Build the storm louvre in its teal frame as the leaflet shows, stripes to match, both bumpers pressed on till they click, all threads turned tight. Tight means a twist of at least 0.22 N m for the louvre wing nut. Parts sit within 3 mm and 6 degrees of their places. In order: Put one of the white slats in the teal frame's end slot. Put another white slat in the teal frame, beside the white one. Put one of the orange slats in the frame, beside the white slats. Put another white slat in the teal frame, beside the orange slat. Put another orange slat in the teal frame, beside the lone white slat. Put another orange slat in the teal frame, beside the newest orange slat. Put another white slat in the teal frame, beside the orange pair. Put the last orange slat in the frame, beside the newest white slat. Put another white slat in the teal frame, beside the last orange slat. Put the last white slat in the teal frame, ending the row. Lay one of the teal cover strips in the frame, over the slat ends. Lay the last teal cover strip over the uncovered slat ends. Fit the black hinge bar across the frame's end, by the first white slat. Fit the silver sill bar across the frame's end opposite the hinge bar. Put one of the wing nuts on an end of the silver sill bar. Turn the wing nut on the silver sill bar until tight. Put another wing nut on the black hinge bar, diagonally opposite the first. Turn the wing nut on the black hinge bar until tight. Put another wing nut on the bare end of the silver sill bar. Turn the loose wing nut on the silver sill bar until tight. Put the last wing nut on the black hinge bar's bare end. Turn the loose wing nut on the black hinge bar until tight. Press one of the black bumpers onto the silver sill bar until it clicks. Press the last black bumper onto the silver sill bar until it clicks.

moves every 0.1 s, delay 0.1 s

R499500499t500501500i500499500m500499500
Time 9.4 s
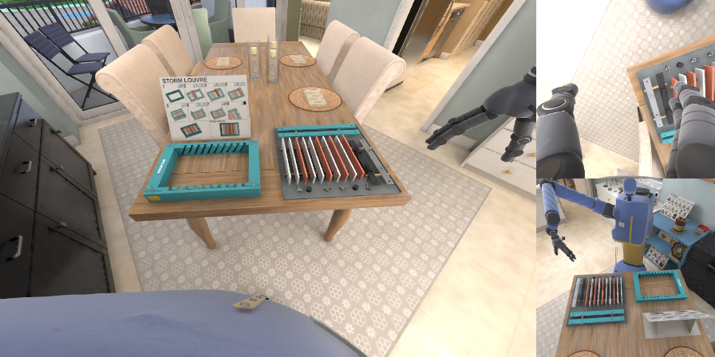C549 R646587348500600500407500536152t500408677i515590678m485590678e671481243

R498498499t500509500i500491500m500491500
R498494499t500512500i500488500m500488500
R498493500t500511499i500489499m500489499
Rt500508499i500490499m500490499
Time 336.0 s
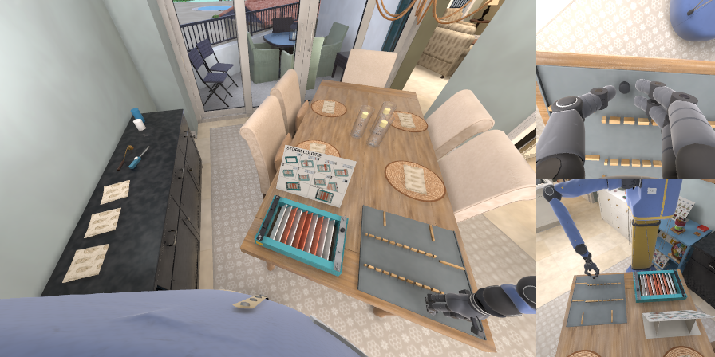C549 R676733266501600499407501537030t500473677i515525678m485525678e694568193

R500512500t500505500i500496500m500496500
R499508499t500506500i500495500m500495500
R499505499t500506500i500495500m500495500
Rt500506500i500495500m500495500
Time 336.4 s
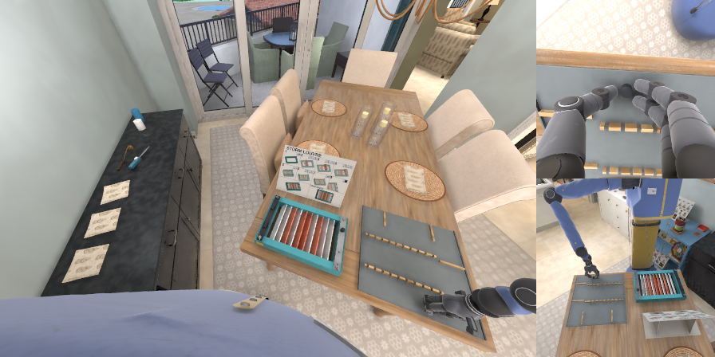C549 R677738266500600500407501537024t500477677i515523678m485523678e693570196

Rt500506500i500495500m500495500
Rt500507499i500495500m500495500
Rt500507499i500495500m500495500
Rt500502499i500495500m500495500
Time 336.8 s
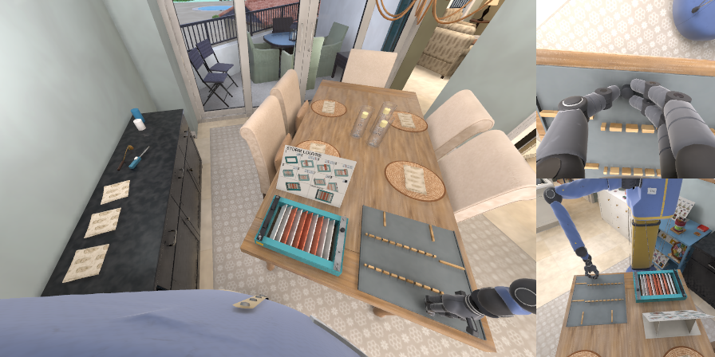C549 R678738266501600500407501537014t500481677i515517678m485517678e694570197

Rt500503498i500498499m500498499
Rt500507497i500497498m500497498
Rt500509497i500497498m500497498
R498500499
R498493499t500507498
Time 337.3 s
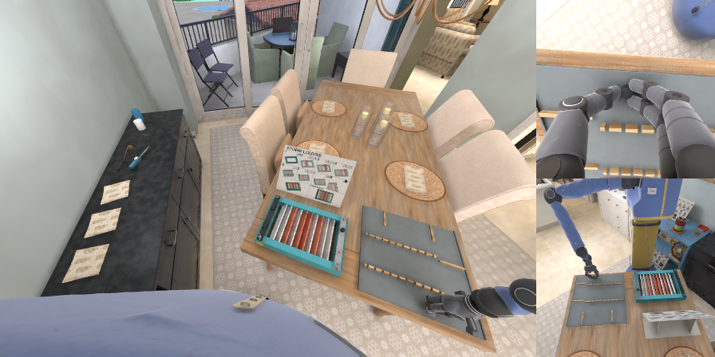C549 R678739266501600500407501537011t500481677i515515678m485515678e694570197

R497483500i500496499
R494473503m500495498
R489466506
R480464511
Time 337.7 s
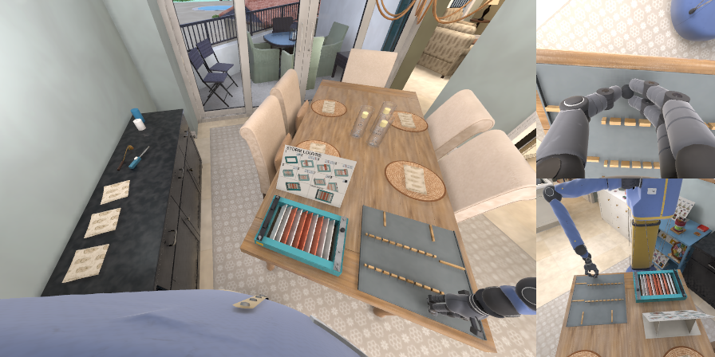C549 R676732266501600500407501537010t500483677i515515678m485516678e693568192

R472465516
R465471522
R461480525
R457490527
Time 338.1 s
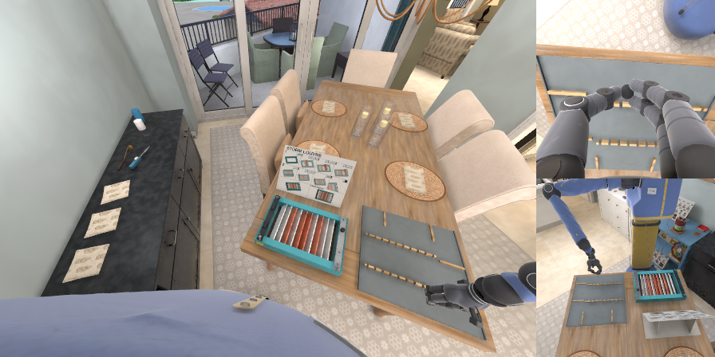C549 R666718273501600501407501537010t500483677i515515678m485515678e694565192

R455497528e503506541
R455500527e501507546
R455500527e500506547
R455500526
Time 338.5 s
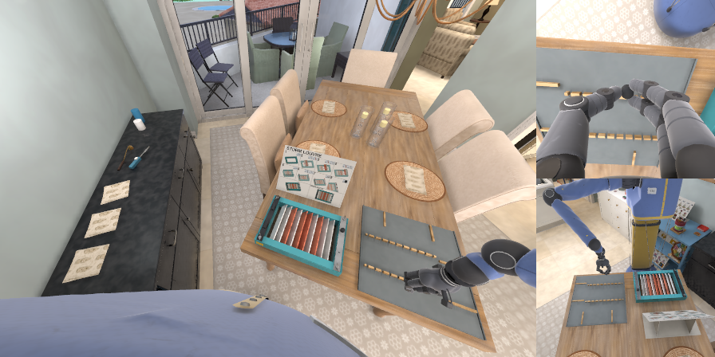C549 R648715285501600500407501537010t500483677i515515678m485515678e695569209

R455499526
R455500527499501501500
R456500527e491508551
R455500527500500500500e490506551
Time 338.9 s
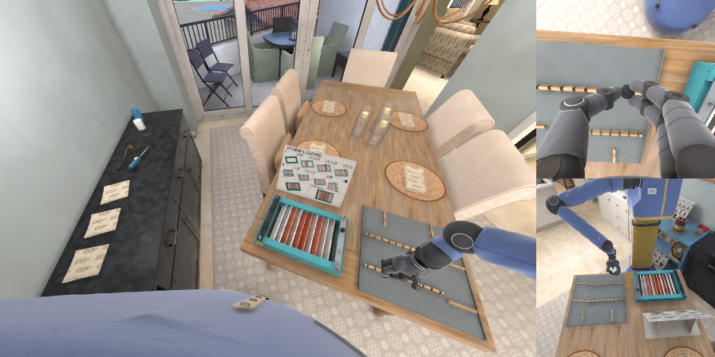C549 R629715296500600500407501537010t500483677i515515678m485515678e693573230

R455500527
R455500526
R456500527
R456500527e481506549
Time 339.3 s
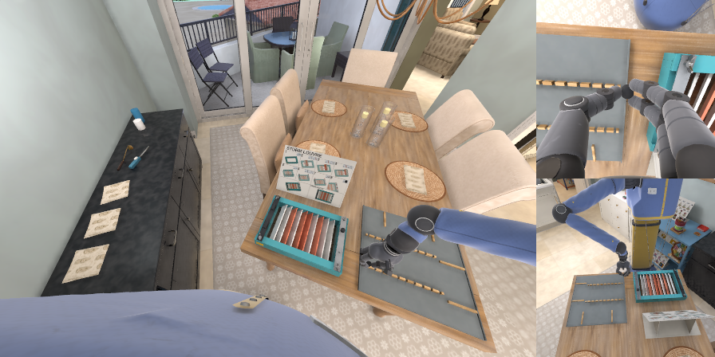C549 R611715308501600500407501537010t500483677i515515678m485515678e687578253

R457500526
R461501523
R467503518
R478508512
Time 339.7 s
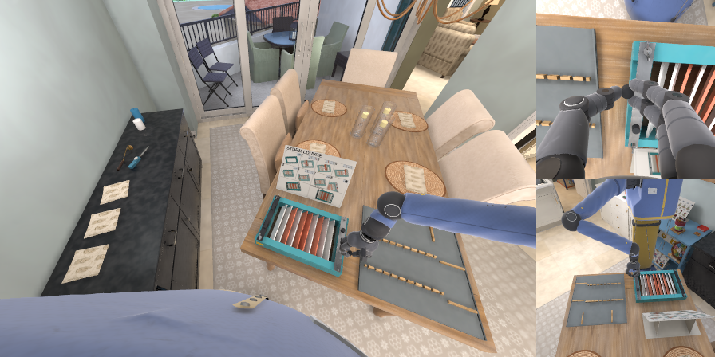C549 R594715319501600499407501537010t500483677i515515678m485515678e678581274

R489512506
R496510502
hold
hold
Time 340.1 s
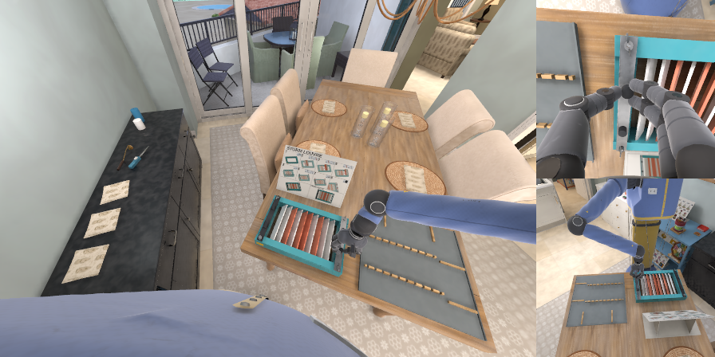C549 R588719322500600499407501537010t500483677i515515678m485515678e674585280

R498500499
hold
hold
hold
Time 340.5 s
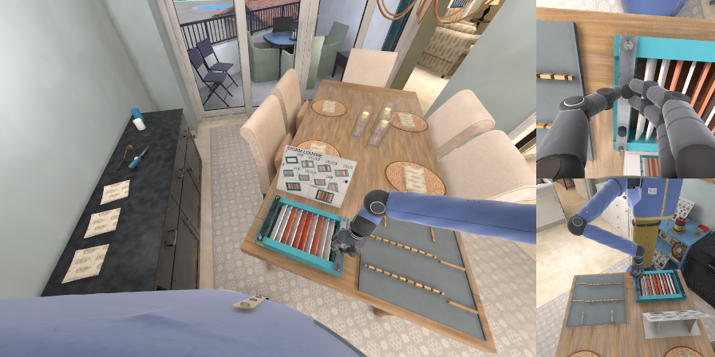C549 R588719323500600500407500537010t500483677i515515678m485515678e674586280

Ri500495498
hold
hold
R500504499
R501507499
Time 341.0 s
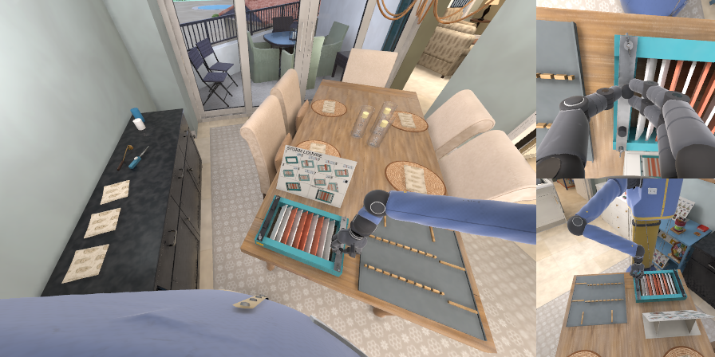C549 R588719323500600500407500537010t500483677i515515678m485515678e674586280

R501507499
R501504499
R500502500
hold
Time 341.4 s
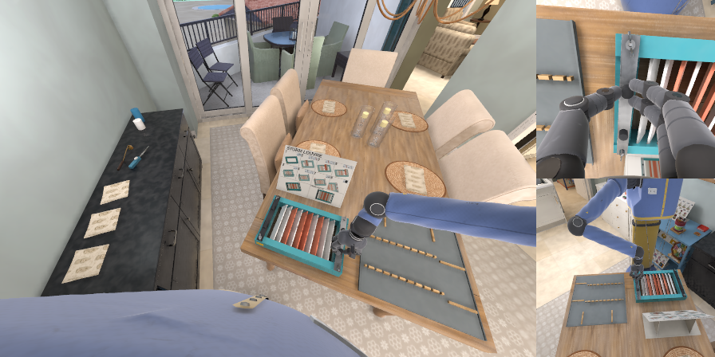C549 R588721322500600500407500537010t500483677i515515678m485515678e674587279

R498501500
R497501500
R498501499e500496501
hold
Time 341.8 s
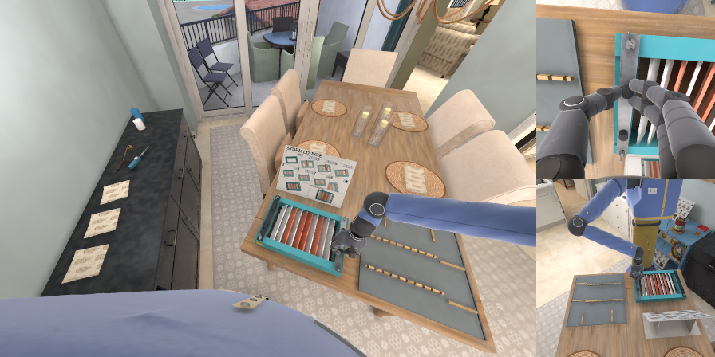C549 R588722323500600500407500537010t500483677i515515678m485515678e674587280

R499501499
R499501498
hold
R500501500
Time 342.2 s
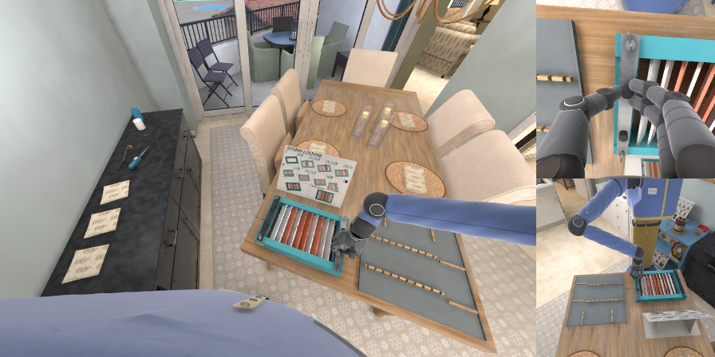C549 R588722322500600500407500537010t500483677i515515678m485515678e674587280

R499502501499500500500
R498503500
R498503500
hold
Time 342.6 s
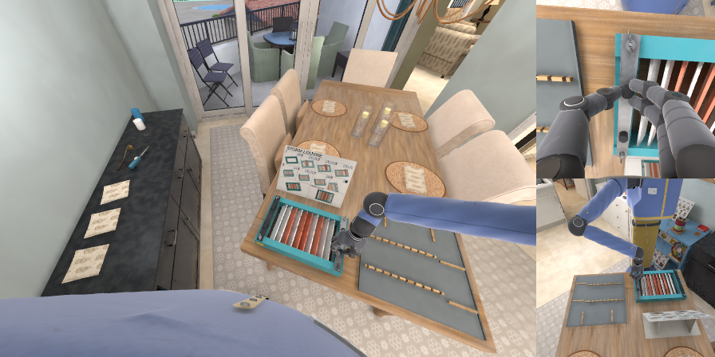C549 R588723322500600499407501537010t500483677i515515678m485515678e673587280

hold
hold
R499503499t500510496i500492496m500492497
R499505500t500516493i500487494m500487495
R499506500t500519492i500486494m500486494
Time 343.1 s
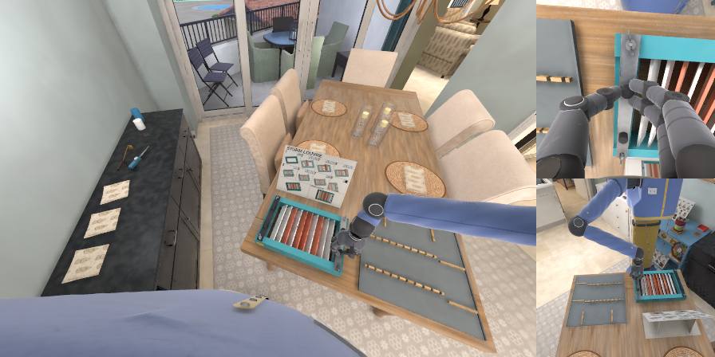C549 R588723322500600499407501537010t500483677i515514677m485515678e673587280

R499506500t500518492
R499506499
R499507499m500487495
hold
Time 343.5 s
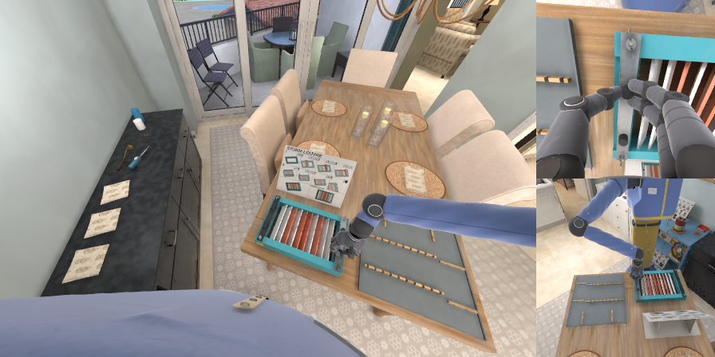C549 R588725323500600499407501537007t500484676i515513676m485514677e673588281

hold
hold
R499503500
R499500499
R499498499
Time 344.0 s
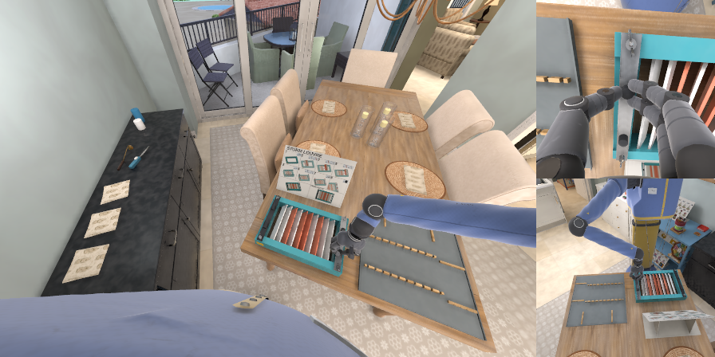C549 R589725323500600499407500537007t500484676i515513676m485514677e673588281

R498497500
R498497500
hold
hold
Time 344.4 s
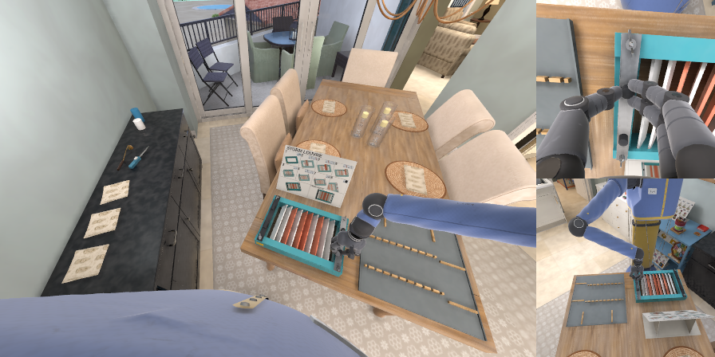C549 R588724322500600499407501537007t500484676i515513677m485514677e673588280

R499499500t500510497i500494498m500493498
R499501500t500501500i500501500m500499500
Rt500499500i500502500m500501500
R499499499t500498499i500503499m500503499
R499491499t500497499i500504500m500504499
R499482499t500501500i500499500m500499500
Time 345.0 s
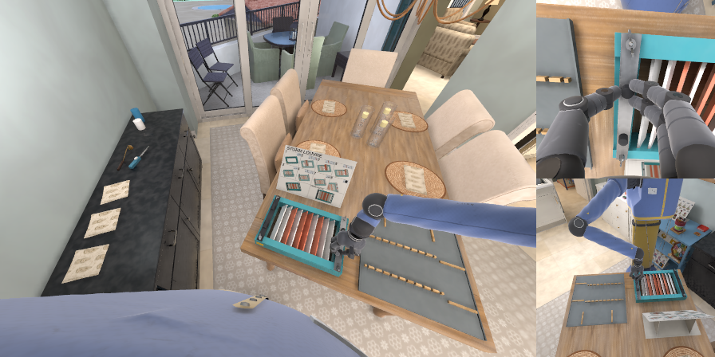C549 R588724322500600499407501537012t500481677i515516677m485516678e673588280

R499477499t500493500i500507501m500507501e505482499
R498475498t500484500i500516501m500516501
R494469496t500479500i500522501m500522500
R489463492i500517500
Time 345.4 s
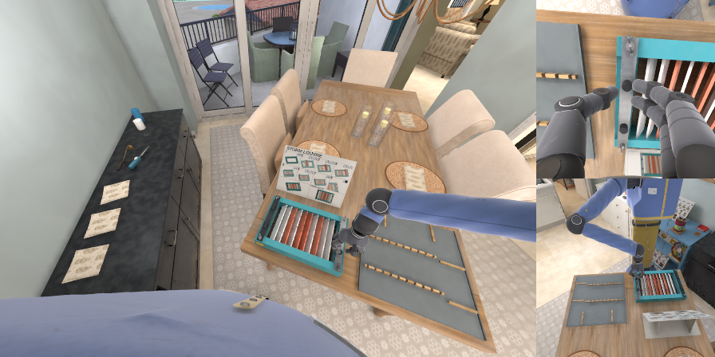C549 R588715322500600499407500537028t500474676i515523678m485524678e675582280

R483462486t500492500m500509500e501478505
R477462481i500504500e499478509
R473463478500500499500e495480514
R471466478e492480518
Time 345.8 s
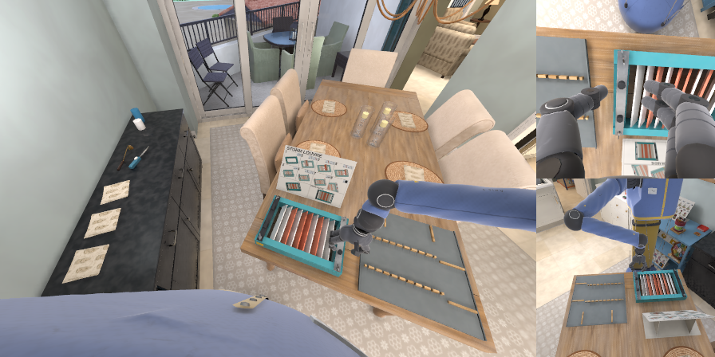C549 R582698317500600500407500537059t500458677i515540678m485540678e675574282

R473469480e488468524
R477474482e486456527
R483480486e488457522
R487486490e492472513
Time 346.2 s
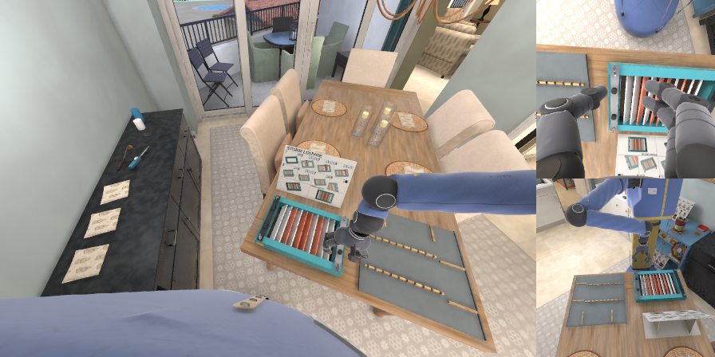C549 R571685309501600501407500537059t500458677i515540678m485540678e669562293

R493493493
R497498497
hold
hold
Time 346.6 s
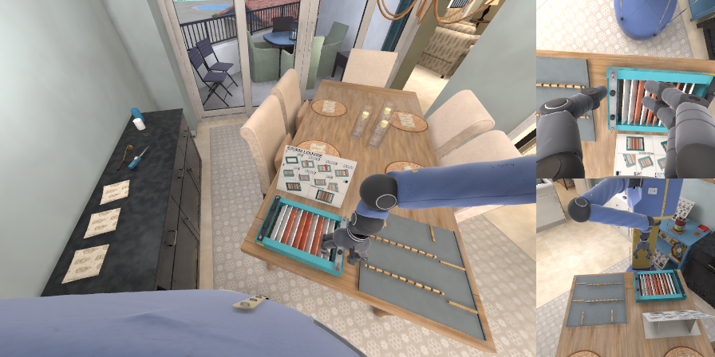C549 R569681306501600500407501537059t500458677i515540678m485540678e667555297

hold
hold
hold
R498501499
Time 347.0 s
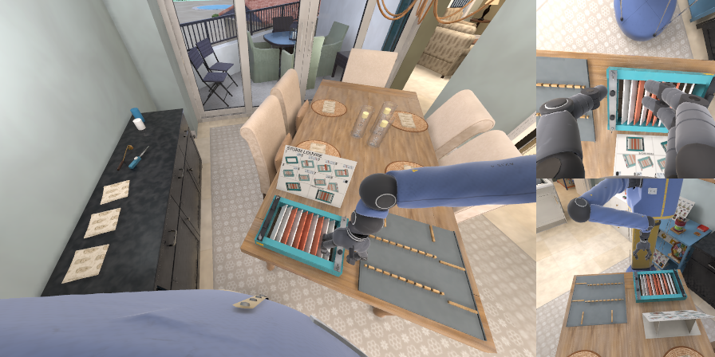C549 R568681306500600500407501537059t500458677i515540678m485540678e666555298

R498501499
hold
hold
hold
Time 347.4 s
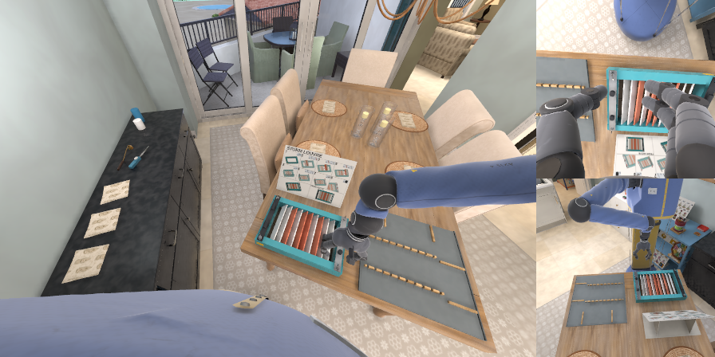C549 R568681306500600500407501537059t500458677i515540678m485540678e666555298

hold
hold
hold
hold
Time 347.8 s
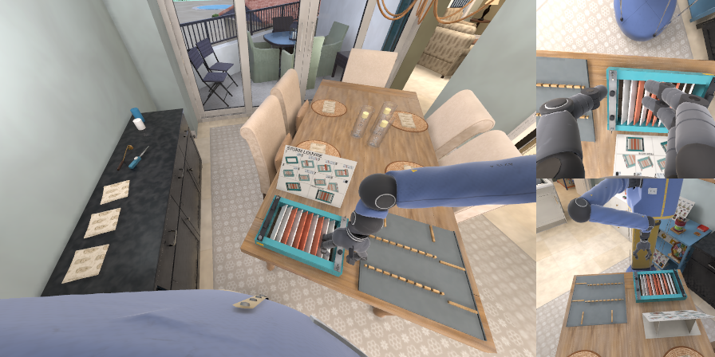C549 R568681306500600500407501537059t500458677i515540678m485540678e666555298

done
